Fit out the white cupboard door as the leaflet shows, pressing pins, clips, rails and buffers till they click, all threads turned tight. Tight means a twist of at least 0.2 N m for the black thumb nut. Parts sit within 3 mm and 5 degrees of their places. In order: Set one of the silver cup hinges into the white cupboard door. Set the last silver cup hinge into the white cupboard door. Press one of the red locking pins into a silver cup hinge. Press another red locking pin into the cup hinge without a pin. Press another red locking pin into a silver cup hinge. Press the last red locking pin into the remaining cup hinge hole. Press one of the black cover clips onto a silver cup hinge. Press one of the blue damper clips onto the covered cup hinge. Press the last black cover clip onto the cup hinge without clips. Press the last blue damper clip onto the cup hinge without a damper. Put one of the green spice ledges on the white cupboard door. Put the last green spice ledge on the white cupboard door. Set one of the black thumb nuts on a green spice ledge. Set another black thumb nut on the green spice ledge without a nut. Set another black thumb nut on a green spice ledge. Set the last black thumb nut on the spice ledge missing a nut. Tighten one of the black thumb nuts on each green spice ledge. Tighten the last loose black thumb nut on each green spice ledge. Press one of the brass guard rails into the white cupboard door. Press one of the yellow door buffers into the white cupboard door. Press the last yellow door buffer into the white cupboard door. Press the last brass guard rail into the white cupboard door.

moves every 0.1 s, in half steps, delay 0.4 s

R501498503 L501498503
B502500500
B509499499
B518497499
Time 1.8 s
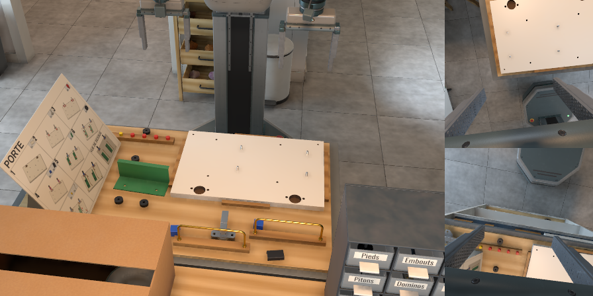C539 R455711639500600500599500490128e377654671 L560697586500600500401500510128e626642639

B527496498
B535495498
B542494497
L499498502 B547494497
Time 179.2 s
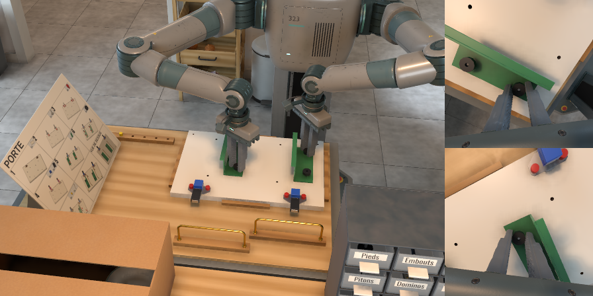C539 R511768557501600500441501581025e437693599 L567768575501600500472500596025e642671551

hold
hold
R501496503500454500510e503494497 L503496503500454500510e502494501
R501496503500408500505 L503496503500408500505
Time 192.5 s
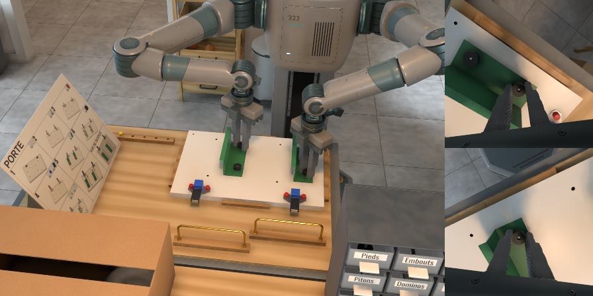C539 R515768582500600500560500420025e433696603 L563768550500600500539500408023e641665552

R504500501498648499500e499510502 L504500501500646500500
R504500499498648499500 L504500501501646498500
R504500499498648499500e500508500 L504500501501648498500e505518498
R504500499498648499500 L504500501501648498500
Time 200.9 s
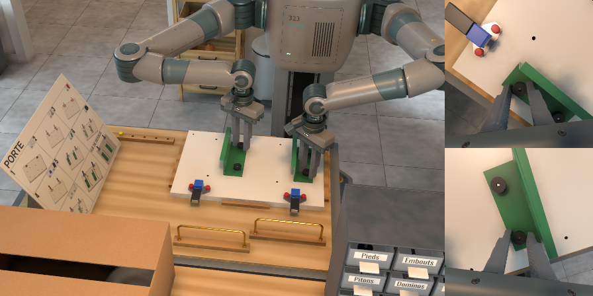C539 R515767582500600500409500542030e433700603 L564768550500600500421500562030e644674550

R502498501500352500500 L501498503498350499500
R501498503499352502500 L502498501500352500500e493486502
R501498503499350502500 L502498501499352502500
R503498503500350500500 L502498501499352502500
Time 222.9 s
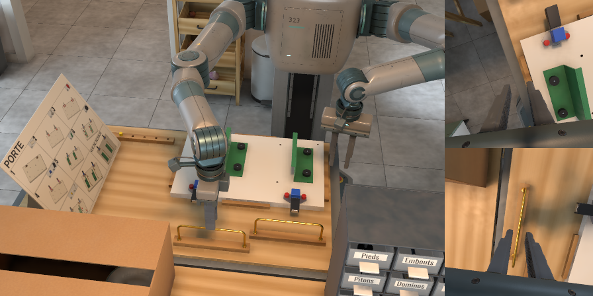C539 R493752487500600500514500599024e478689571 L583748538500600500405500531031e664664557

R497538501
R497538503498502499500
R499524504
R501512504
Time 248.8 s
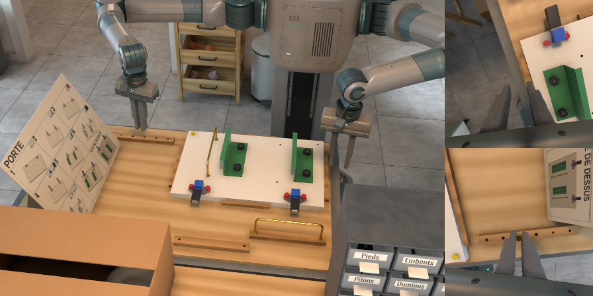C539 R441756592499600500408499539011e408692671 L583748538500600500405500531031e664663557

R670468473e545488342
R670472477e557482338
R671474480
R673476487
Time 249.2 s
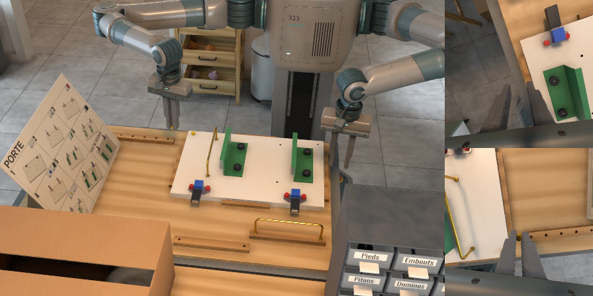C539 R468750585499600500408499539011e411691647 L583748538500600500405500531031e664663557

R674478491
R673482497
R675486500e630478349
R674492506
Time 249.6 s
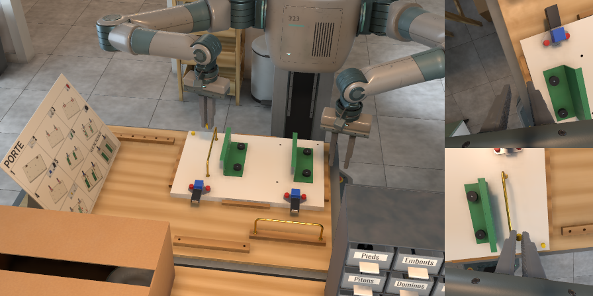C539 R496746581499600500408499539011e422688620 L583748538500600500405500531031e664663557

R675496511
R675504517
R673510521
R669522526
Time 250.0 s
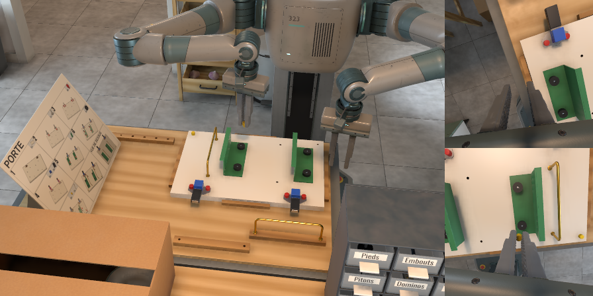C539 R524744580499600500408499539011e442685594 L583748538500600500405500531031e664663557

R664536528e672514426
R649554529
R624570528
R588580521
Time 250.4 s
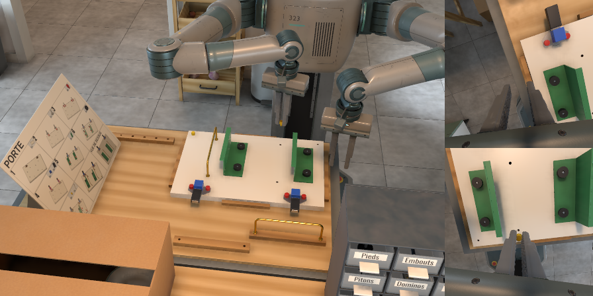C539 R553745583499600500408499539011e470684575 L583748538500600500405500531031e664663557

R550580514
R523564508
hold
R501514503
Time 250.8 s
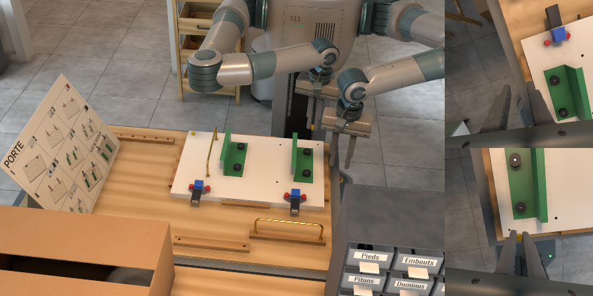C539 R575756587499600500408499539011e493689567 L583748538500600500405500531031e664663557

hold
hold
hold
hold
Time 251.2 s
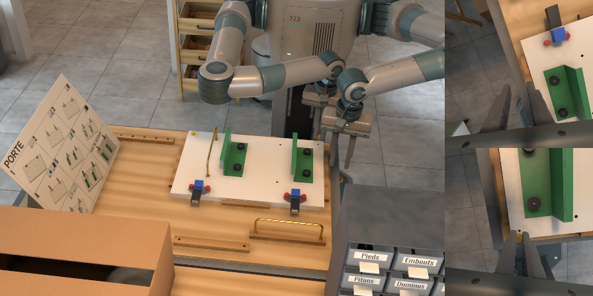C539 R578764588500600500408500539011e496695566 L583748538500600500405500531031e664663557

hold
R497500501
hold
R497500501
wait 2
R497510501
R496520499
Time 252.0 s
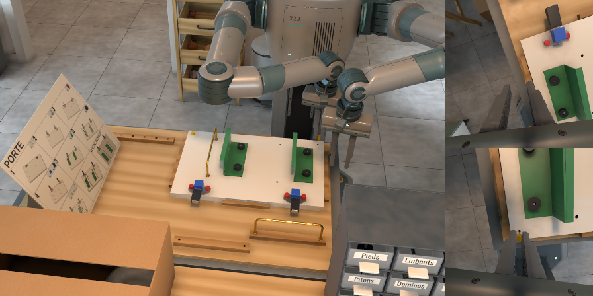C539 R578764588500600500408500539011e496696566 L583748538500600500405500531031e664663557

R496526499
R496524499
R497516501
hold
hold
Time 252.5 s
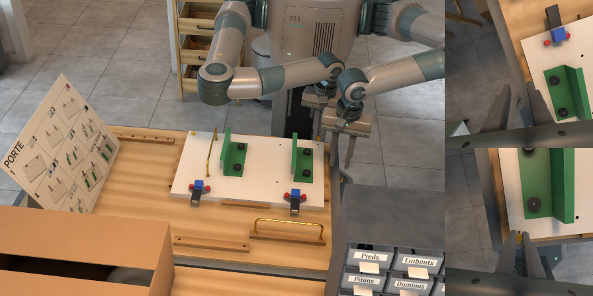C539 R577766587500600500408500539011e496697566 L583748538500600500405500531031e664663557

hold
hold
R499508504
R499516504
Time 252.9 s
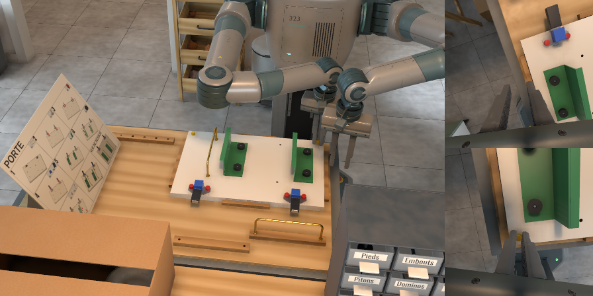C539 R577769587500600500408500539011e495699567 L583748538500600500405500531031e664663557

R499524502
R497528501
R497528503
hold
R497518503
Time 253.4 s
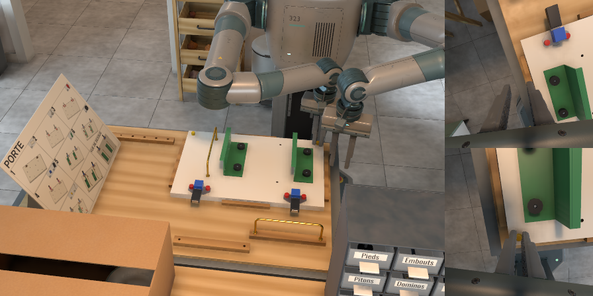C539 R577770587500600500408500539011e495700567 L583748538500600500405500531031e664663557

R497508503
R497498503
R497490503
R497488503
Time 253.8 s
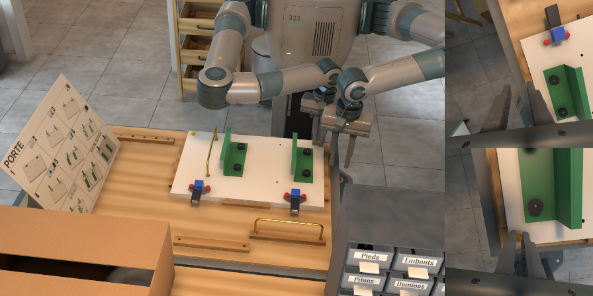C539 R577770587500600499408500539011e495700567 L583748538500600500405500531031e664663557

hold
hold
hold
hold
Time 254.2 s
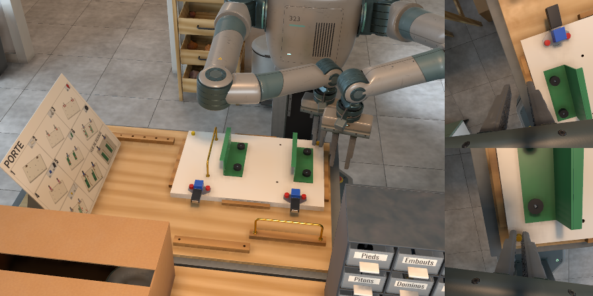C539 R577770587500600500408500539011e495700567 L583748538500600500405500531031e664663557

hold
R500492500498500499510
hold
hold
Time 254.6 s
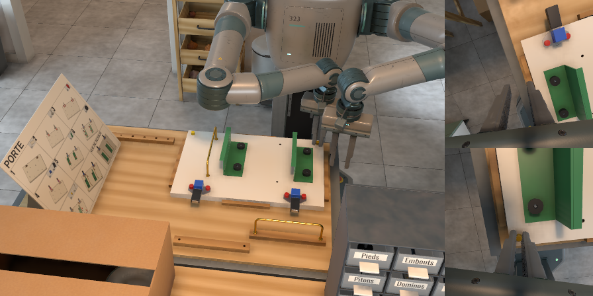C539 R577770587500600500408500539011e495700567 L583748538500600500405500531031e664663557

hold
R497490503
R496470505
R487448512 L491496495500486500500
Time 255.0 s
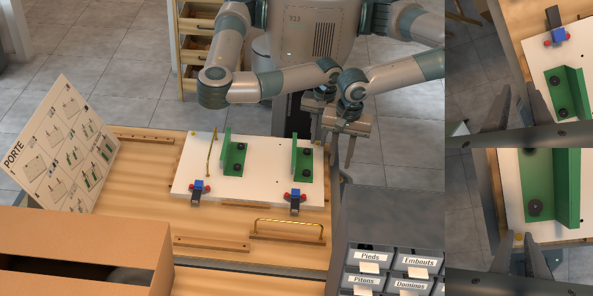C539 R577769587500600500408500539021e495699567 L583748538500600500405500531031e664663557

R472432524 L480494480500462500500
R452430533500498500500e454446509 L459492455500434500497
R428434533 L434490425500408500500
R408442520502496501500 L409488399498390499500
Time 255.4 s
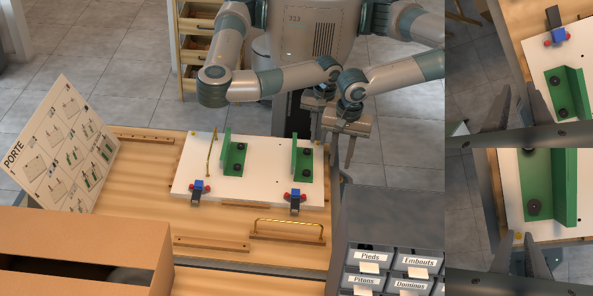C539 R577765588500600500408500539021e495697567 L583748538500600500404500529031e664663557

R390452498502496501500 L395488381498380499500
R383462476502496501500 L390490375498380499497e343514481
R385472465500496500500 L391494377498384499500e338524490
R395480460500496500500 L399498385498392499500e337536498
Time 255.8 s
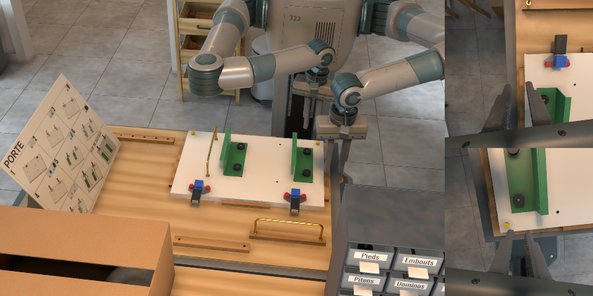C539 R567754592500600499407501538021e486688569 L574747527500600501401500485028e653663554

R415486469499496502500 L415506401496400501500e348544502
R437492479499496502500 L427512414496410501500
R457496489 L442520430496420501500
R476498496 L459528449496434501500
